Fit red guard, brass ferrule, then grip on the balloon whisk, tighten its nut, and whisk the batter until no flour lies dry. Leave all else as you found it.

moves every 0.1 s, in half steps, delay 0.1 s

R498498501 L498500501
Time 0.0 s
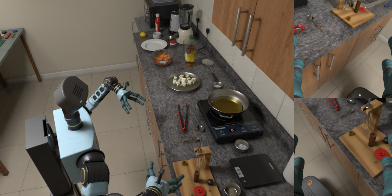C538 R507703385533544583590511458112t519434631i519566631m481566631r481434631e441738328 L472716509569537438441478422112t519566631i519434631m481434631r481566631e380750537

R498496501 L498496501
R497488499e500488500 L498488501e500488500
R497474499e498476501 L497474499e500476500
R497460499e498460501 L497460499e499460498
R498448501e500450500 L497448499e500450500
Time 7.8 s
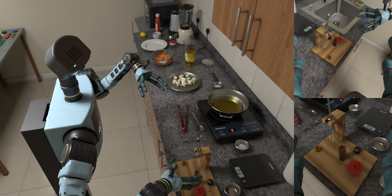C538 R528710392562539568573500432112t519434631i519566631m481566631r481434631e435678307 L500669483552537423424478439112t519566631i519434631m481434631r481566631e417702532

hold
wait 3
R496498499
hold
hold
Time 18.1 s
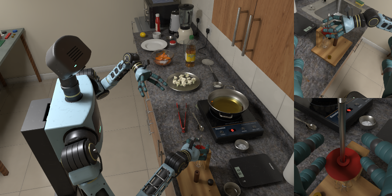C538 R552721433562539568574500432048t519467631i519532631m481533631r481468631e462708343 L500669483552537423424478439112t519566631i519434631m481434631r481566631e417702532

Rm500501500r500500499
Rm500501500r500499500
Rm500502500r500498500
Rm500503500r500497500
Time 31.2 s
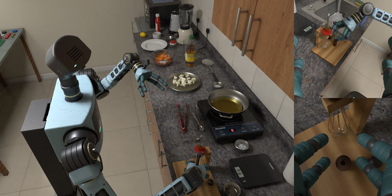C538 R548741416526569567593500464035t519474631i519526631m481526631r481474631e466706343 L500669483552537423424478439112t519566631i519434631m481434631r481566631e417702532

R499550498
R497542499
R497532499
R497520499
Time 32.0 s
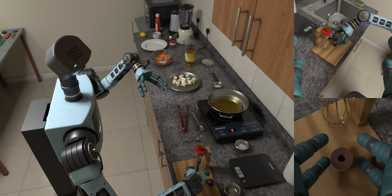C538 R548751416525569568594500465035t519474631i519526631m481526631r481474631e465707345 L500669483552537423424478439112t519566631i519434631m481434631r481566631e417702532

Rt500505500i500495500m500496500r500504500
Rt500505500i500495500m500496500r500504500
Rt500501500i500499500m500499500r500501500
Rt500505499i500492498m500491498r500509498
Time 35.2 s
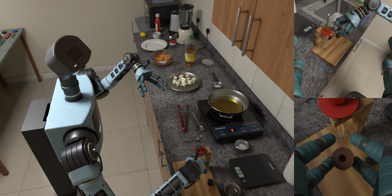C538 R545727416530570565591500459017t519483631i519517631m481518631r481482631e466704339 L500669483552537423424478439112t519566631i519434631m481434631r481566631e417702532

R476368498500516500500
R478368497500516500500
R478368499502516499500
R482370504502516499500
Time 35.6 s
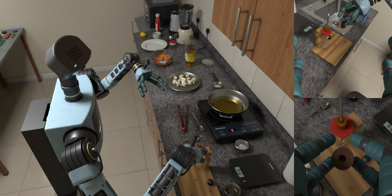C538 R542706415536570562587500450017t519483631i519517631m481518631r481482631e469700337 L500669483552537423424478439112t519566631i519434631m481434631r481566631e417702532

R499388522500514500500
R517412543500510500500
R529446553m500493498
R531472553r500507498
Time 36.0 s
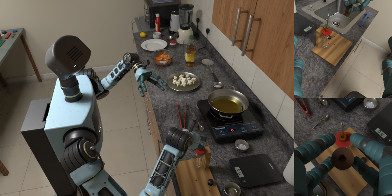C538 R542687418541570559582500443017t519483631i519517631m481518631r481482631e479696341 L500669483552537423424478439112t519566631i519434631m481434631r481566631e417702532

R523488534
hold
hold
Rm500493499
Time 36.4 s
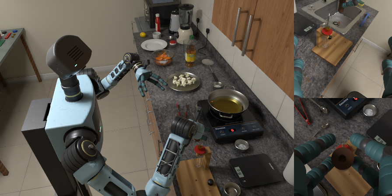C538 R546684425541570558582500443017t519483631i519517631m481518631r481482631e485693347 L500669483552537423424478439112t519566631i519434631m481434631r481566631e417702532

hold
R497500499500502500500
Rm500492498
Rr500508498
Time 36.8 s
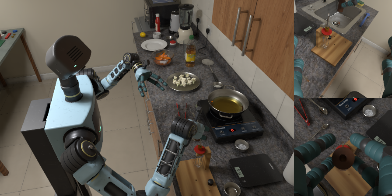C538 R546684425542570559582500442017t519483631i519517631m481518632r481482631e485693347 L500669483552537423424478439112t519566631i519434631m481434631r481566631e417702532

hold
Rm500492497
R505500507
R516504522r500508497
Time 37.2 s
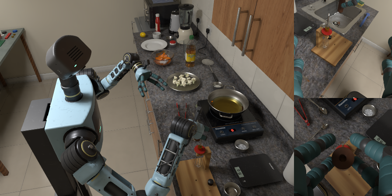C538 R546684425542570558581500442017t519483631i519517631m481517632r481482631e485693347 L500669483552537423424478439112t519566631i519434631m481434631r481566631e417702532

R526506537
R534508547r500509497
R531510544m500492497
R522514532
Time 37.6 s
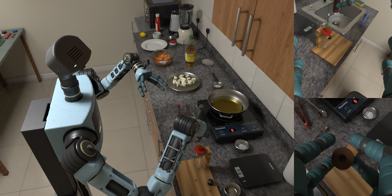C538 R550685430542570558581500442017t519483631i519517631m481517632r481482631e487692352 L500669483552537423424478439112t519566631i519434631m481434631r481566631e417702532

R510516518
R502518506
R497520499m500492497r500509497
R499520496
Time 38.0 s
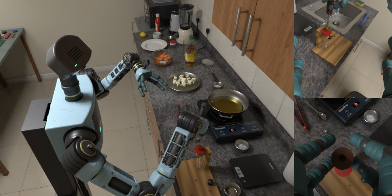C538 R553687434542570558581500442017t519483631i519517631m481517631r481482631e488692355 L500669483552537423424478439112t519566631i519434631m481434631r481566631e417702532

R499526498
R497536499
R497552499
R497568499
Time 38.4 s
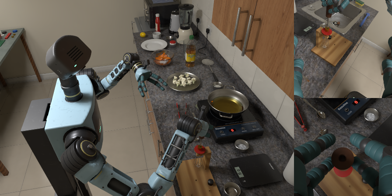C538 R553692434542570558581500442017t519483631i519517631m481517631r481482631e486694354 L500669483552537423424478439112t519566631i519434631m481434631r481566631e417702532

R497572497r500510496
R497562497m500492496
R497548497
R497536499
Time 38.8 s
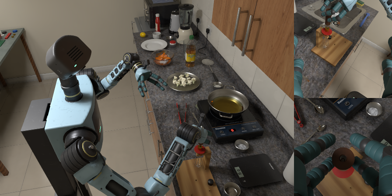C538 R553703434542570558581500442017t519483631i519517631m481518631r481483631e482698353 L500669483552537423424478439112t519566631i519434631m481434631r481566631e417702532

R497526499m500491497r500509497
hold
Rm500490497
hold
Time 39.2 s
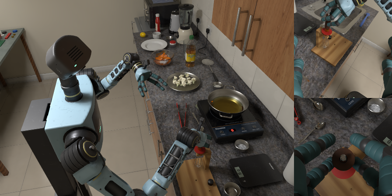C538 R553708434542570558581500442017t519483631i519517631m481518630r481483631e480700352 L500669483552537423424478439112t519566631i519434631m481434631r481566631e417702532

hold
Rm500490498
Rm500489498r500509498
hold
R497498497
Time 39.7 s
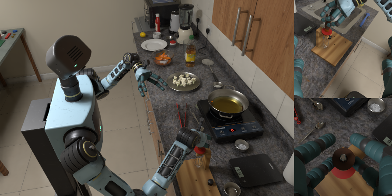C538 R553708434542570558581500442017t519483631i519517631m481518631r481483631e480700352 L500669483552537423424478439112t519566631i519434631m481434631r481566631e417702532

hold
hold
hold
Rt500490500i500510500m500501498r500499498
Rm500503497r500497497
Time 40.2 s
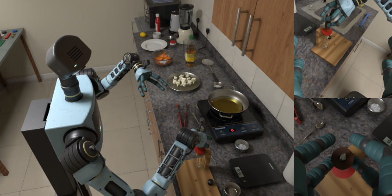C538 R553708434542570558581500442018t519483631i519517631m481517632r481482632e480700352 L500669483552537423424478439112t519566631i519434631m481434631r481566631e417702532

Rm500504498r500496498
Ri500504500m500505499r500495499
Rm500506501r500494501
Rm500506501
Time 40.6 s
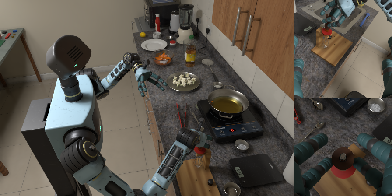C538 R553708434542570558581500442037t519473631i519526631m481522629r481477630e480700352 L500669483552537423424478439112t519566631i519434631m481434631r481566631e417702532

Rm500504501r500496501
Rr500498501
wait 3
L498498494495500504500
L498496488487498511500
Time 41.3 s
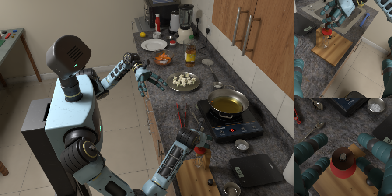C538 R553708434542570558581500442037t519473631i519527631m481526631r481473631e480700352 L500669483552537423424478439112t519566631i519434631m481434631r481566631e417702532

L498492482475496519500e500500500
L497488473464494530500e498498501
L497484467453492542500e496498501
L495480462443490554500e496500499
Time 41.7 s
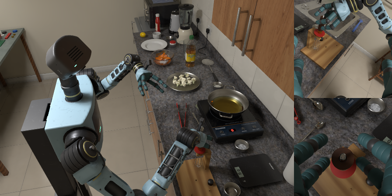C538 R553708434542570558581500442037t519473631i519527631m481526631r481473631e480700352 L500667479549530418431456442112t519566631i519434631m481434631r481566631e417702532

L495476457432492566500e496500499
L497472455424492578500e496502499
L499468454414494592500e496502499
L499468456408498605500e495502498
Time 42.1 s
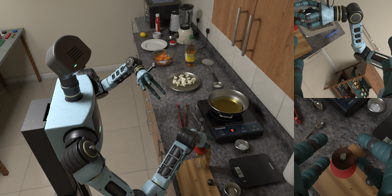C538 R553708434542570558581500442037t519473631i519527631m481526631r481473631e480700352 L500664473545516412455419462112t519566631i519434631m481434631r481566631e416702532

L503466461400502618500e492502496
L507466466395506628500e492502496
L513470472390512639500
L521476480386518646500
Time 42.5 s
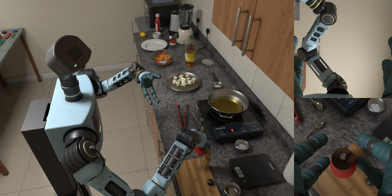C538 R553708434542570558581500442037t519473631i519527631m481526631r481473631e480700352 L501658467541492409518403517112t519566631i519434631m481434631r481566631e415702532

L527484486383524654500
L534494494380530657500e489502498
L539508501376534660500e488504496
L544520506374536659500e489506493
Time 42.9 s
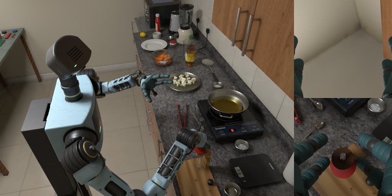C538 R553708434542570558581500442037t519473631i519527631m481526631r481473631e480700352 L506655465547469417581478554112t519566631i519434631m481434631r481566631e413702532

L547536507373538657500e490504495
L547550507371538652500e490502495
L547566507372536647500e489500498
L542578506374532640500e489500498
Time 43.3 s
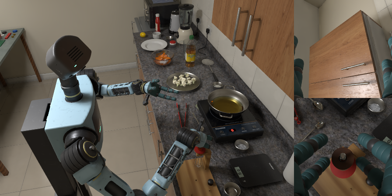C538 R553708434542570558581500442037t519473631i519527631m481526631r481473631e480700352 L514660467563461433562577513112t519566631i519434631m481434631r481566631e411703531

L536588506379526632500e489500500
L529594503384520622500
L522596501389516613500
L514594497398510602500
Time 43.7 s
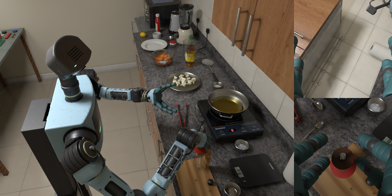C538 R553708434542570558581500442037t519473631i519527631m481526631r481473631e480700352 L521675468580472447494584446112t519566631i519434631m481434631r481566631e409703530

L507592495409506591500e494498500
L502586495421502581500e494498502
L498574494433500568500e497496503
L496562495445498555500e499496503
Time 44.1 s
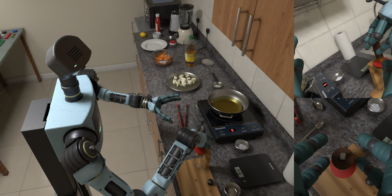C538 R553708434542570558581500442037t519473631i519527631m481526631r481473631e480700352 L523692468588491454458527413112t519566631i519434631m481434631r481566631e407703530

L494548496458496543500e499498503
L494532496472496529500
L495518498484498516500
hold
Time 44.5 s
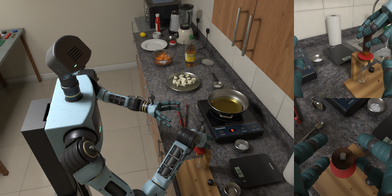C538 R553708434542570558581500442037t519473631i519527631m481526631r481473631e480700352 L522698467590499457457502410112t519566631i519434631m481434631r481566631e407703530

hold
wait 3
L497498499
L495496498
hold
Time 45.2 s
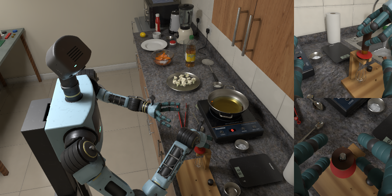C538 R553708434542570558581500442037t519473631i519527631m481526631r481473631e480700352 L522699467590500457457500410112t519566631i519434631m481434631r481566631e407703530

hold
hold
R497498497 L499500496t500499500i500501500m500501500r500499500
R485496482e493498479 L500510483t500488500i500512500m500512500r500488500
R472494463 L503522467t500488500
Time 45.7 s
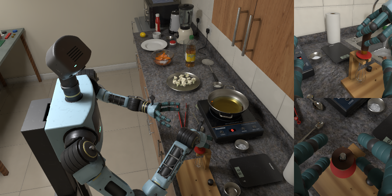C538 R553708434542570558581500442037t519473631i519527631m481526631r481473631e480700352 L522699467590500457457500410112t519565631i519435631m481435631r481565631e407704530

R458492443500496500500 L505538443t500489500i500511500m500511500r500489500
R454492431498492501500 L507548423t500489500i500511500m500511500r500489500
R466502434490478501500 L509556412t500489500i500511500m500511500r500489500
R486514441480460503500 L509556412t500489500i500511500m500511500r500489500
